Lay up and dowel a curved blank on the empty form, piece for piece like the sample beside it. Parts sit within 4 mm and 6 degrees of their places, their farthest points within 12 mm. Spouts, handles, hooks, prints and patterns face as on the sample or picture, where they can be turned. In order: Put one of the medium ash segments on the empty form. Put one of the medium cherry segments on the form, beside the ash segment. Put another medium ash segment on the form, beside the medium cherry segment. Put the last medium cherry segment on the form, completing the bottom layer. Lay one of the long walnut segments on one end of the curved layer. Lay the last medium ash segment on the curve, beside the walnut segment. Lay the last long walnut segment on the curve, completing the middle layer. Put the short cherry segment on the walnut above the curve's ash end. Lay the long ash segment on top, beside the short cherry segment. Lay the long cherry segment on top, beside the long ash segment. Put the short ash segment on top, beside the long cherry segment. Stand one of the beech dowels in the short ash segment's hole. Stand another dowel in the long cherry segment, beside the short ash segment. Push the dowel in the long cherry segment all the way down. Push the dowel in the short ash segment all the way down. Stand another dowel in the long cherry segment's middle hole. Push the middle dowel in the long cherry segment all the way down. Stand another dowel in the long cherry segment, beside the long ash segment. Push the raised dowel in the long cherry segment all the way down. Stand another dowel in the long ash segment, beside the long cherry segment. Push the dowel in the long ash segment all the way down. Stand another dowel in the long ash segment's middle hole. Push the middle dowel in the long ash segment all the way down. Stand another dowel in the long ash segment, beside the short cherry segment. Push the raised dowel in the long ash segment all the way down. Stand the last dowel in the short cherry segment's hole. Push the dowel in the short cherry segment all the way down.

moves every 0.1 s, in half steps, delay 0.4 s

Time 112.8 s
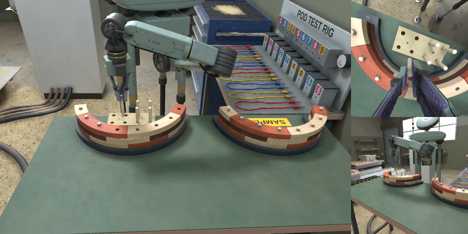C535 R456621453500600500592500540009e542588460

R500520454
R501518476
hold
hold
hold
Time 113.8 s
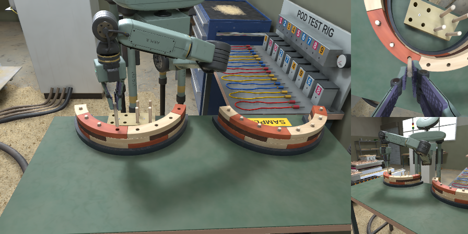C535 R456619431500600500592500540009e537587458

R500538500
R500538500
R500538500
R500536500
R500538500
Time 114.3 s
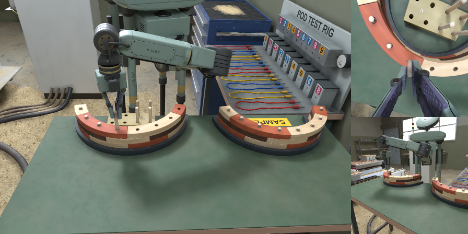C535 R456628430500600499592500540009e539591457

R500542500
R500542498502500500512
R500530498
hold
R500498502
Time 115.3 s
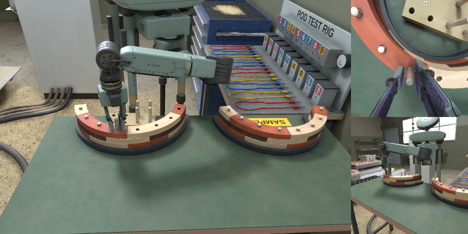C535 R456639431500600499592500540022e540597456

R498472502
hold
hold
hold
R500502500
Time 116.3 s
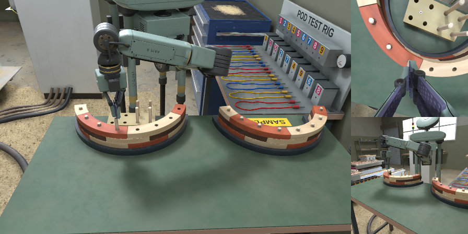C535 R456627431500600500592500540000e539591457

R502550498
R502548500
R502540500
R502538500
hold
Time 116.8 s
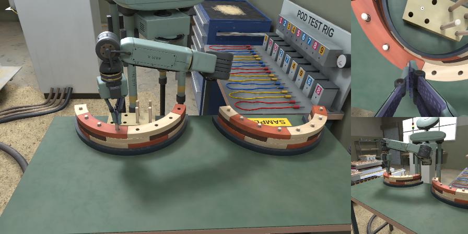C535 R456634431500600500592500540000e540594456

hold
hold
R504534500
R504540498
R504544498
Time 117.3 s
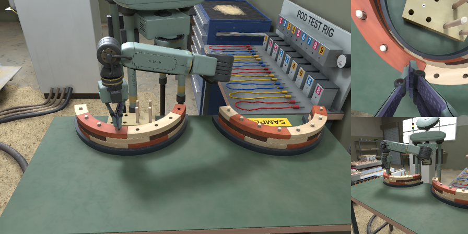C535 R456636431500600499592501540000e541596456

R502544498
hold
R502538500
hold
hold
R502514500
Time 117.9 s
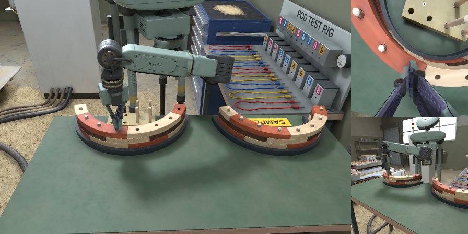C535 R456638430499600499592501540000e541597456

R503492506
R507474527
R514460553500500500530
R522462584
R529474605
R532486617
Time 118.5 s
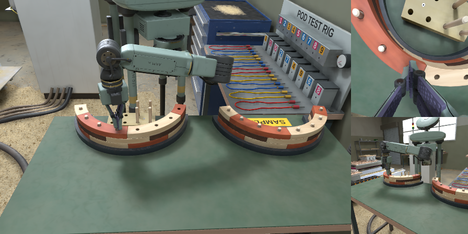C535 R457636432500600500592500540000e541595457

R533494619
R529504609
R526514596
R518524568
R511528539
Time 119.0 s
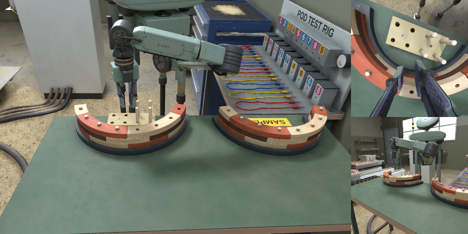C535 R464629459500600499592500540030e551591465

R504520518
hold
hold
hold
R500518500
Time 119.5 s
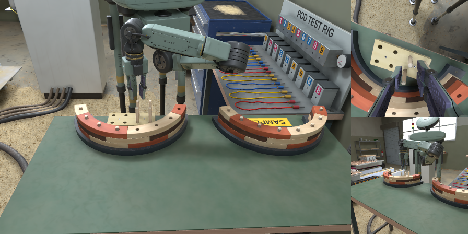C535 R468634474500600500592500540030e556592469

R500536502
R500542502
R498532500500500502470
R498518500
R500506500
hold
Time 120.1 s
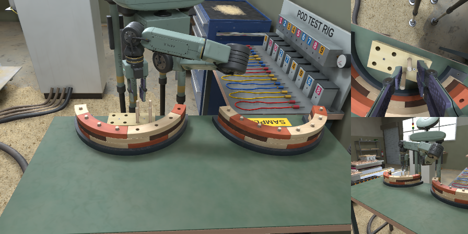C535 R468639475501600500592499540030e557594469

hold
hold
hold
hold
R500494500
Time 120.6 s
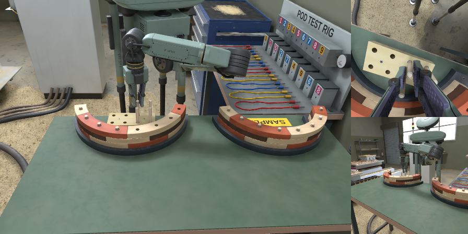C535 R468642475500600501592500540010e557596469

R500464500
R502428498
R502394486
R502380469
R507384441500500498500
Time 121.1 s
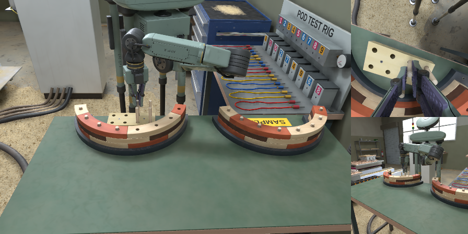C535 R468641475500600501592500540009e557595469

R511402412
R514440385e485470506
R514478367e488478503
R516512369e491502491
R514536385
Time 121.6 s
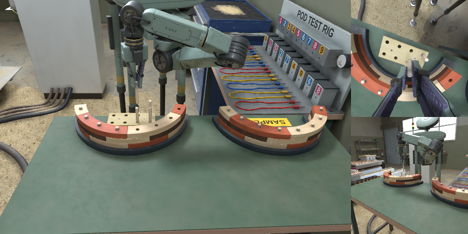C535 R469614466500600500592500540009e553585470

R511548422
R507548455
R504530479
R501512492
hold
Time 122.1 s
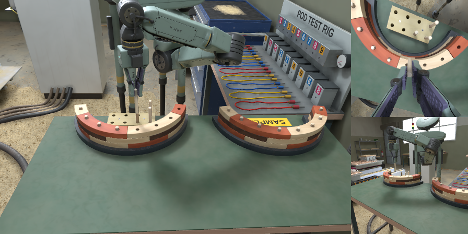C535 R473613436500600501592500540009e550586467

hold
R500514500
R500528500e509496509
R500536500502500502500e512488517
R500536500e512494513
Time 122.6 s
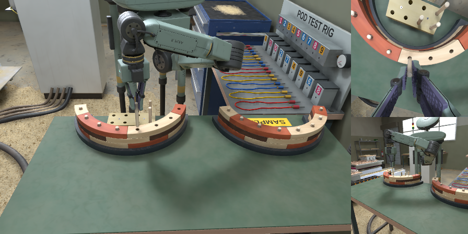C535 R473618432500600500592500540009e551588466

R500536500
R500540500
R500548500500500500500
R500548500
R500556498
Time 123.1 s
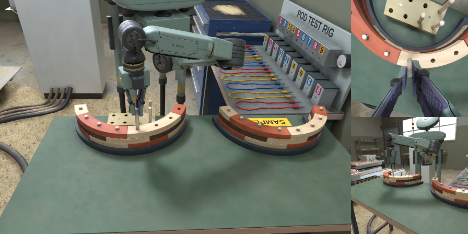C535 R473624432499600500592500540009e553588468

R502550498
R500542500
R500536500500500500513
R500526500
hold
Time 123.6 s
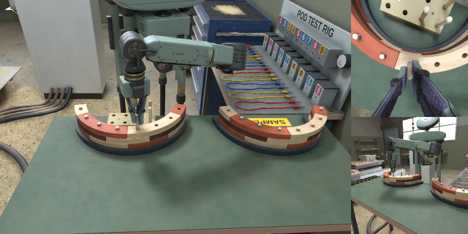C535 R473634432499600500592501540009e554592468

hold
hold
hold
hold
R500500500
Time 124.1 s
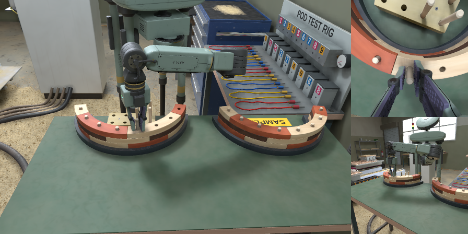C535 R473639432499600500592500540022e555594467

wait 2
R502452500
R504412502500500498478
R502426504
R500472502
hold
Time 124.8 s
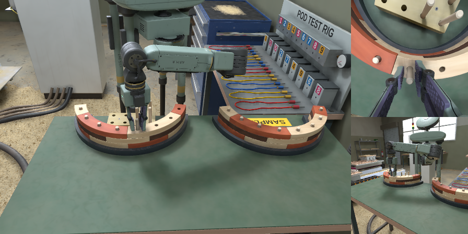C535 R473639432499600500592500540022e555593468

hold
hold
R500502500
R500512500
R500522500
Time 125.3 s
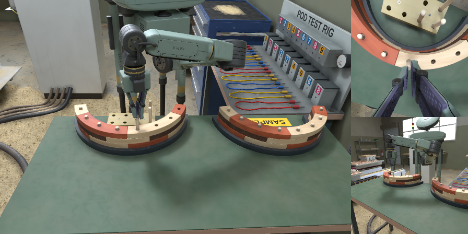C535 R474627432500600500592500540000e553588468

R500530498
R500536498
R502542500
R502554500
R502556498
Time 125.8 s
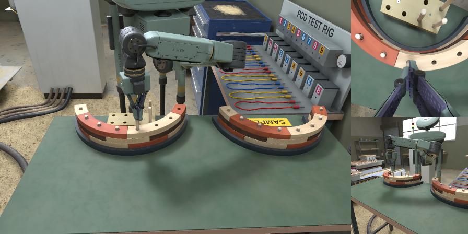C535 R474630432500600500592500540000e554590468

R502550498
R502540500
hold
hold
hold
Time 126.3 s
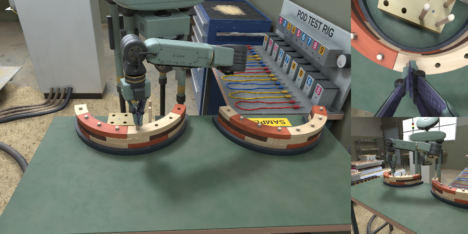C535 R474635432500600499592501540000e555592468

R504544498
R504552498
R504558498
R504558498
R504552498
hold
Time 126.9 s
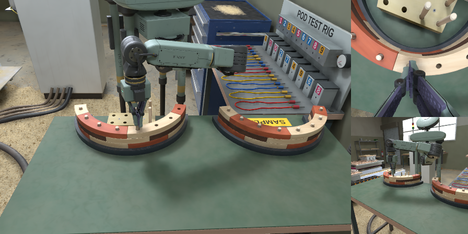C535 R474636432499600498592501540000e555593468

hold
R502522500504500498500
R501498506
R497478527
R493460555500500500530
R486458584
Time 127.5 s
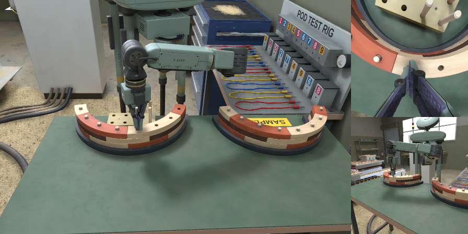C535 R474638432499600498592501540000e555594468

R484472603
R484490603
R487506590502500500500
R489520562
R494528535
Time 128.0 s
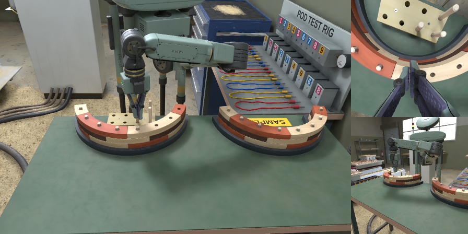C535 R472631445500600499592500540008e557588471

R498522514
hold
hold
R498500500
R498504500
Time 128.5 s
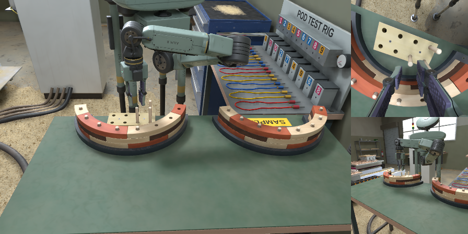C535 R469634462500600500592500540030e558588473

R500518500
R500534500
R500538500
R500534500500500500470
R500520502
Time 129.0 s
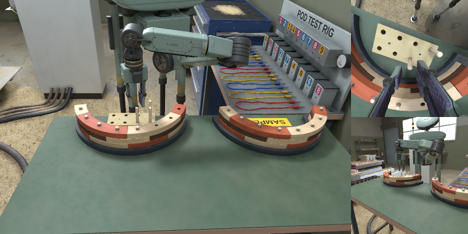C535 R469636462500600500592500540030e558588472

hold
R500500500
hold
hold
hold
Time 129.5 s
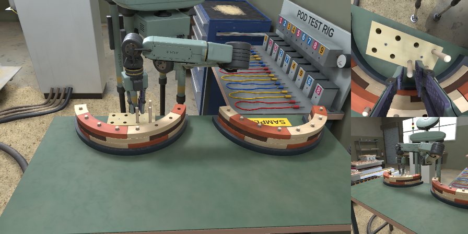C535 R469642462500600500592500540015e558591472

hold
R500494500e500492504
R500470500e499482508
R502440496
R514412482
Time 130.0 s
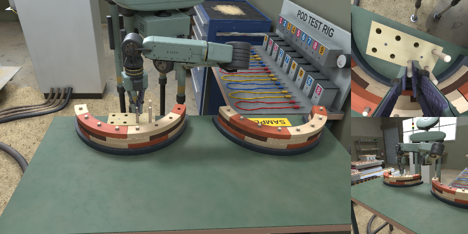C535 R469642462500600500592500540009e558591472

R532400466
R552412443
R564430428
R569456421
R566480426e518510512
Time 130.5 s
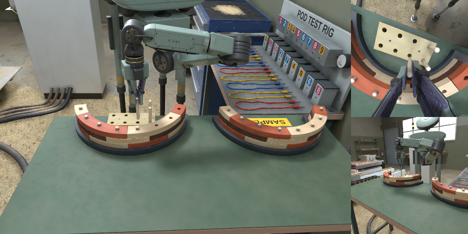C535 R472626458500600500592500540009e559585475

R548504444e516500518
R532518464e513488523
R514518484e506488517
R505508493
hold
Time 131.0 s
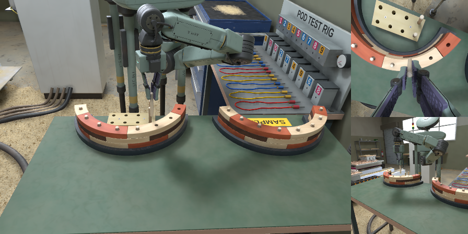C535 R487616441499600501592500540009e563587479

hold
R500516500
R500530500
R500538500
R500536500
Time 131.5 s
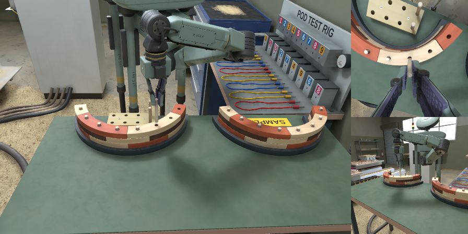C535 R489618439500600500592500540009e564585481

R500536500
R500536500
R500538500
R500538500
R500538500
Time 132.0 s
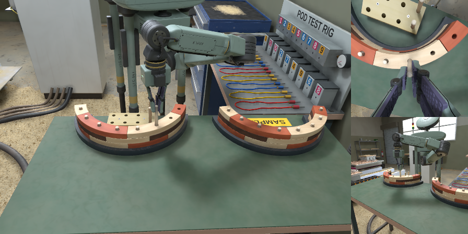C535 R489627439500600500592500540009e565589481

R500542500
R502540500
R502534500500500502513
R500522500
hold
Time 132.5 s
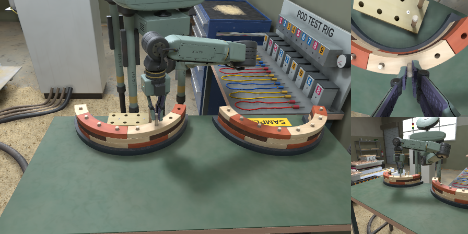C535 R489635439500600500592500540009e567593480

hold
hold
hold
R502460502
R504428502502500498478
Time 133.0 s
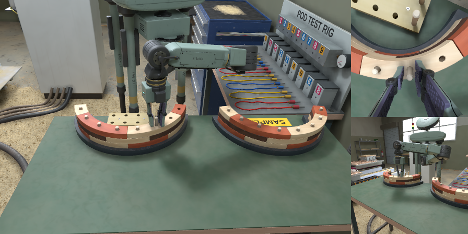C535 R489639439499600500592501540022e568596480

R502438502
hold
R500498500500500500500
hold
R500500500
R500504500
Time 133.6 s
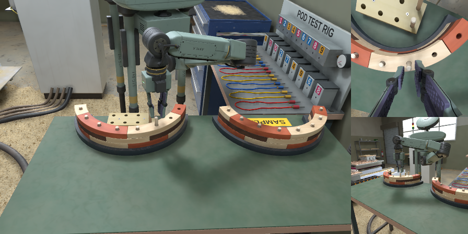C535 R489629439500600500592500540016e566591481

R500512500
R500522500
R502528500
R502528500
R502528500
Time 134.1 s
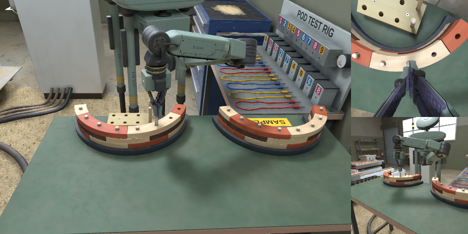C535 R489629439500600500592500540000e566591481

R502534498
R502534498
R502538500
R502536500
R502530500
